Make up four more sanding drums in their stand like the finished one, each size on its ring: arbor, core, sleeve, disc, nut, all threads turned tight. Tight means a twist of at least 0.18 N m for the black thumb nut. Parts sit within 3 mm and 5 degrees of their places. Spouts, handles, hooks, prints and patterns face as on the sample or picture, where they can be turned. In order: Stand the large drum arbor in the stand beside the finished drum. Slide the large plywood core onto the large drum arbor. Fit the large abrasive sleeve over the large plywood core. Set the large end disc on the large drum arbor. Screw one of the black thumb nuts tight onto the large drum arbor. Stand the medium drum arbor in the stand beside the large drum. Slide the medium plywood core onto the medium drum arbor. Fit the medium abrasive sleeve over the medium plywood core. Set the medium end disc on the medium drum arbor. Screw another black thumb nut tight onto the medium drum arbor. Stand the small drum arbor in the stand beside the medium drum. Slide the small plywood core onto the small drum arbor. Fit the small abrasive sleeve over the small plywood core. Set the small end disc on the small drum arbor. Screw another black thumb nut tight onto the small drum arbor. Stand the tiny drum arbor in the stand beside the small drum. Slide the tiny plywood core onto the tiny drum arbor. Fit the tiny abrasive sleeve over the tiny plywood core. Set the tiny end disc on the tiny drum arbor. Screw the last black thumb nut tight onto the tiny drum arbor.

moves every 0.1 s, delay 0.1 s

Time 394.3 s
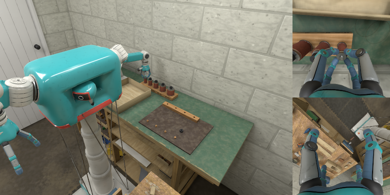C535 R397611334495600493568509573126t500427623i572500623m500572623r428500623e325573334 L495701620500600500400500494023t500518623i517500623m500482623r481500623e435637573

L502479491t500508500i510500500m500492500r492500500
L507478477500499500500t500507500
L513481463
L516488454500498500500m500497501
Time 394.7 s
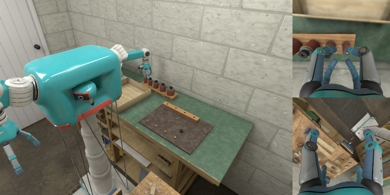C535 R397611334495600493568509573126t500427623i572500623m500572623r428500623e325573334 L497693614500600500400500494037t500526623i525500623m500475623r474500623e433635573

L518493450
L519497449499497500500
L518499450499497500500
L518500450500497500500
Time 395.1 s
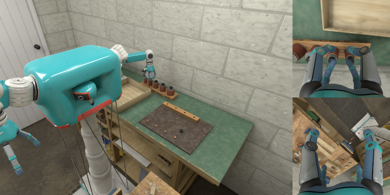C535 R397611334495600493568509573126t500427623i572500623m500572623r428500623e325573334 L506690593500600500401500490040t500527623i527500623m500473623r473500623e433638571

L518500449500497500500e527519495
L519500449499497500500
L518501450499497500500
L518500451500496500500e533505502
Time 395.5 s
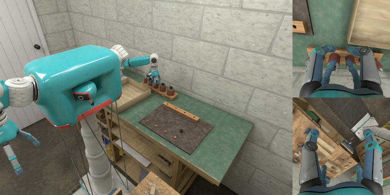C535 R397611334495600493568509573126t500427623i572500623m500572623r428500623e325573334 L513690574500600500401500486040t500527623i527500623m500473623r473500623e439645569

L518500449500496500500e535496507
L518500450499496500500e538495506
L518500450499496500500e541495504
L518500450500496500500e545494502
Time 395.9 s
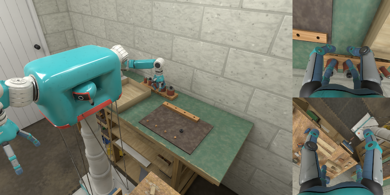C535 R397611334495600493568509573126t500427623i572500623m500572623r428500623e325573334 L523690550500600500402500480040t500527623i527500623m500473623r473500623e451646570

L518500449500496500500e546497497
L518500450499496500500e547498493
L518500450499496500500e547499489
L518500450500496500500e545503483
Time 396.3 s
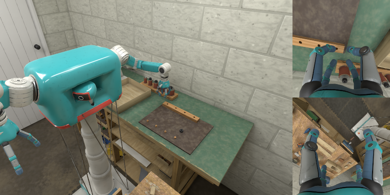C535 R397611334495600493568509573126t500427623i572500623m500572623r428500623e325573334 L532690528500600500403500474040t500527623i527500623m500473623r473500623e470644569

L518500450500496500500e545500481
L518501450499496500500e542502477
L518500450499496500500e540501474
L518500450500497500500e539499472
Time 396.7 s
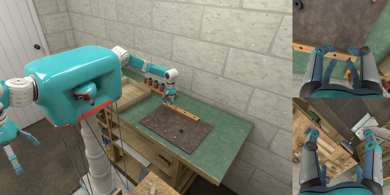C535 R397611334495600493568509573126t500427623i572500623m500572623r428500623e325573334 L540690506500600500405500468040t500527623i527500623m500473623r473500623e490645560

L519500450500497500500e535503467
L519502449499497500500
L518504449499497500500
L518508451500497500500
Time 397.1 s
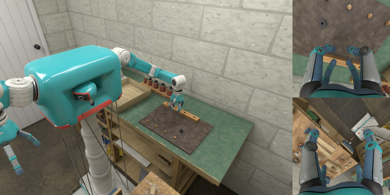C535 R397611334495600493568509573126t500427623i572500623m500572623r428500623e325573334 L549691485500600500407500464040t500527623i527500623m500473623r473500623e507647544

L517512454500497500500
L513518462499498499500
L509523472499498499500
L504520485
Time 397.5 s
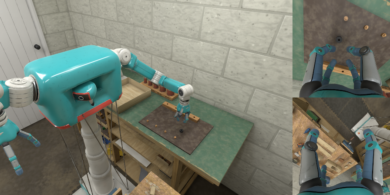C535 R397611333495600493568509573126t500427623i572500623m500572623r428500623e325573334 L556696468500600500408500461040t500527623i527500623m500473623r473500623e514651525

L500515494
L499510498
L499506499
L498503499
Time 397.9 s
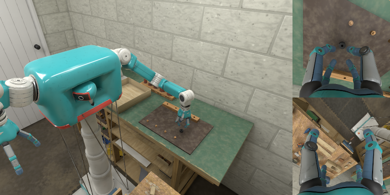C535 R397611334495600493568509573126t500427623i572500623m500572623r428500623e325573334 L557703464500600500408500460040t500527623i527500623m500473623r473500623e514654520

hold
hold
L499500500
hold
hold
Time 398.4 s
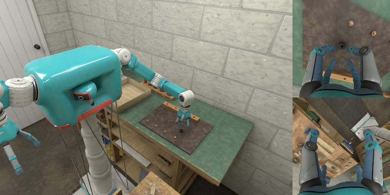C535 R397611334494600493568509573126t500427623i572500623m500572623r428500623e325573334 L557704464500600500408500460040t500527623i527500623m500473623r473500623e514654520

hold
hold
L497500499
L497500500
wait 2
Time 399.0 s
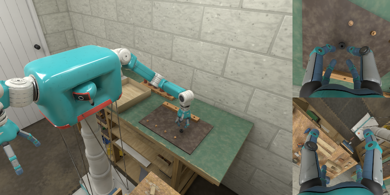C535 R397611334494600493568509573126t500427623i572500623m500572623r428500623e325573334 L557704464500600500408500460040t500527623i527500623m500473623r473500623e514654521

hold
L497509499
L497519499
L497525499
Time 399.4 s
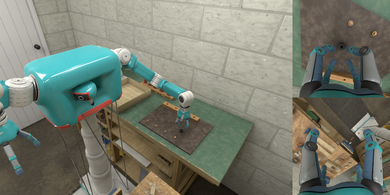C535 R397611334494600493568509573126t500427623i572500623m500572623r428500623e325573334 L557706464500600500408500460040t500527623i527500623m500473623r473500623e513654521

L497527499
L497522499
L498515499
L498509499
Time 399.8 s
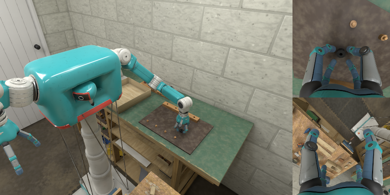C535 R397611334494600493568509573126t500427623i572500623m500572623r428500623e325573334 L556716464500600500409500460040t500527623i527500623m500473623r473500623e511657519

L499506500
L499503499
L499502499
hold
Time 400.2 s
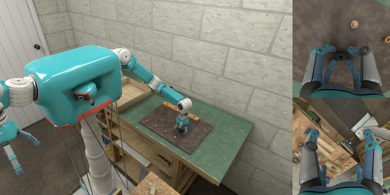C535 R397611334494600493568509573126t500427623i572500623m500572623r428500623e325573334 L556719464500600500408500460040t500527623i527500623m500473623r473500623e510658519

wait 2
Lt500496501i494500500m500506500r504500501
hold
Lt500495500i494500500m500506500r504500500
Lt500494500i494500500m500506500r506500500
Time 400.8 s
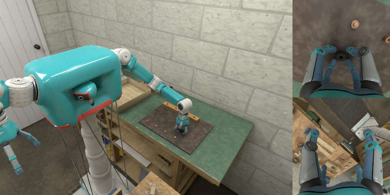C535 R397611334494600493568509573126t500427623i572500623m500572623r428500623e325573334 L556719464500600500408500460034t500524624i524500624m500476624r475500624e510658519

Lt500494500i494500500m500506500r506500500
Lt500495500i494500500m500506500r505500500
L498500499t500496500i494500500r506500500
Lt500499499i499500499m500501499r504500499
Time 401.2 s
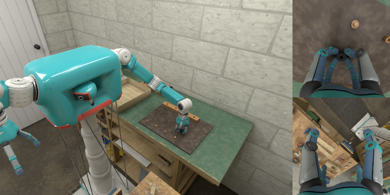C535 R397611334494600493568509573126t500427623i572500623m500572623r428500623e325573334 L556719464500600500408500460024t500518624i518500624m500481624r480500624e510658519

Lt500493497i491500495m500510495r509500496
Lt500488494i484500491m500518491r515500492
Lt500487493i481500490m500520490r517500491
Lt500490495i485500493m500516492r514500493
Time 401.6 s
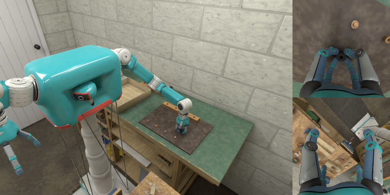C535 R397611334494600493568509573126t500427623i572500623m500572623r428500623e325573334 L556719464500600500408500460022t500517624i517500623m500482624r482500623e510658519

L498494500r513500494
L497482502500499500500
L495471508
L490465518500499500500
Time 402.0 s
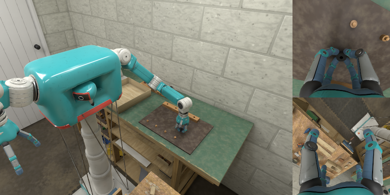C535 R397611334494600493568509573126t500427623i572500623m500572623r428500623e325573334 L556717464500600500409500459020t500517623i516500623m500483623r483500623e510657520

L485466530501498500500
L482473539500498501500t500489495i484500492m500516492r514500493
L480482544500498501500t500488494i483500491m500518491r516500492
L479488546500498500500t500487493i481500489m500520489r518500490
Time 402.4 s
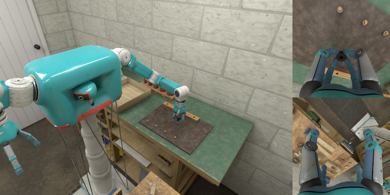C535 R397611334494600493568509573126t500427623i572500623m500572623r428500623e325573334 L552702474501600500410501457020t500517623i516500623m500483623r483500623e508653534

L479493547501498500500t500488494i483500491m500518491r516500492
L479495548501497501500t500490495i485500493m500516492r514500493
L479496548500497501500i486500494m500515493r513500494
L479496548500497500500
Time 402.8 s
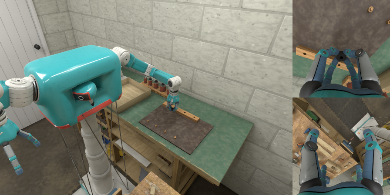C535 R397611334494600493568509573126t500427623i572500623m500572623r428500623e325573334 L543697498500600500412500453020t500516623i516500623m500483623r483500623e497648553

L479496547500497500500i485500493
L479496547501497500500
L479497548501497500500
L479497548500497500500
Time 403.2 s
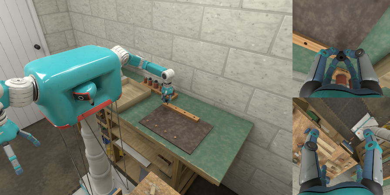C535 R397611334494600493568509573126t500427623i572500623m500572623r428500623e325573334 L534695520501600500414500449020t500516623i516500623m500483623r483500623e481640568

L479497547500496501500
L478496548501496501500
L479496548500497500500
L480496548500497500500e465493505
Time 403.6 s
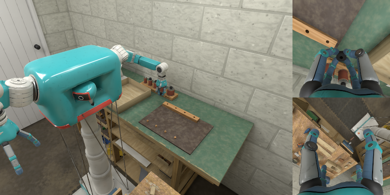C535 R397611334494600493568509573126t500427623i572500623m500572623r428500623e325573334 L525693542500600500417500445020t500516623i516500623m500483623r483500623e462632577

L480497547501496500500e467508497
L479497548501496500500e470520490
L479497548500497500500i484500492m501516492r514500493e477517490
L479496547500497500500m501516492e485511492
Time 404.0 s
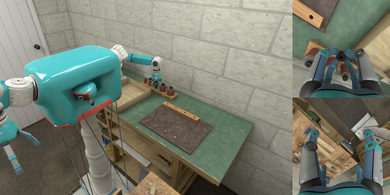C535 R397611334494600493568509573126t500427623i572500623m500572623r428500623e325573334 L518691561501600500420500441020t500516623i516500623m500483623r483500623e444633577

L479496548501497500500i485500493m501515493r513500494e491507495
L480496548501497500500m501515493e498508496
L480496547500497500500m501515493e504506498
L480497547500498500500m501516493e507499502
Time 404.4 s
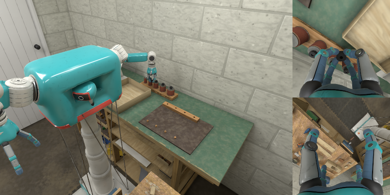C535 R397611334494600493568509573126t500427623i572500623m500572623r428500623e325573334 L509689583500600500422500437020t500516623i516500623m500483623r483500623e433635573

L481498548501498500500t500490496m501516493e512500503
L480500548501498500500m501516493e517504503
L481504543501498500500t500490495i484500492m501517491r514500493e520502505
L484509537501498500500i485500493m501515492r513500494
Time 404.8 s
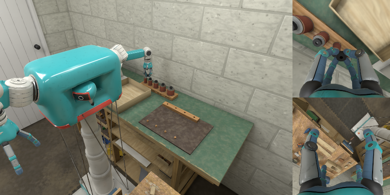C535 R397611334495600493568509573126t500427623i572500623m500572623r428500623e325573334 L499688608500600500425500434020t500517623i516500623m500483624r483500623e432635573

L488511526m501515492
L493512513500499500500m501515492
L497511503m501515492
L499508499m501515492
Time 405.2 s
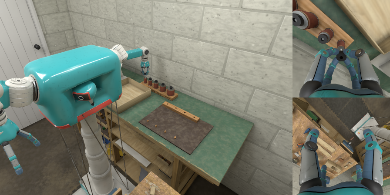C535 R397611334495600493568509573126t500427623i572500623m500572623r428500623e325573334 L494692620500600500427500432020t500517623i516500623m500483623r483500623e434635574

L499504498m501515492
L499502498m501515493
Lm502515493
L499501498m502515493
